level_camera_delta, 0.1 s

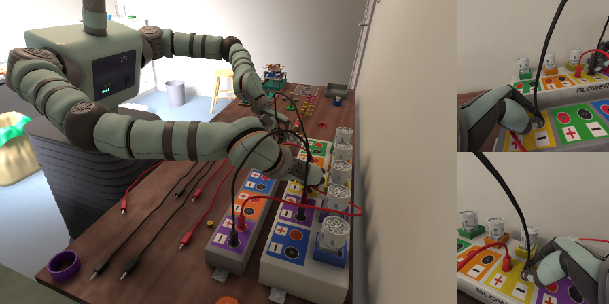R 166 354 460, 26 81 53, 90 0 -44, 0, tips 13 30 104, 14 48 105, 6 38 53. L 139 377 671, -6 81 -58, -99 1 11, 0, tips 11 -31 104, 14 -48 106, 6 -38 53. Base. Camera 437, -1 51 86, 100 1 0

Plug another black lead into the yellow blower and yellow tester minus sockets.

R501511500500500501499t505533481i506466478m500500500 L500511500500500501501t507466480i508534478m500500501 B500500500
